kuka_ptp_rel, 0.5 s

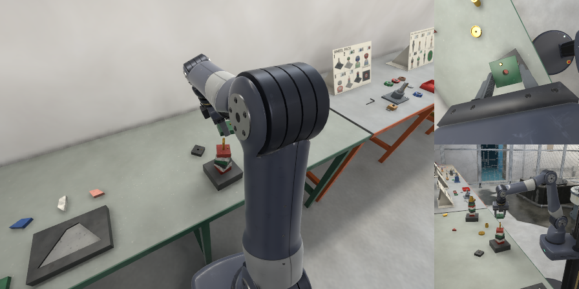R joints -7 26 74 -20 83 99, 517 -23 276, 0 -34 -94, -100 0 0, 54. Torso joints 537. Base. Camera 20 133 705, 69 -18 -71, -25 -97 0

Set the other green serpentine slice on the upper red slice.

PTP_REL {A1 -0.66, A2 -0.05, A3 1.13, A4 0.21, A5 -1.01, A6 0.70}
GRIP(43.8)
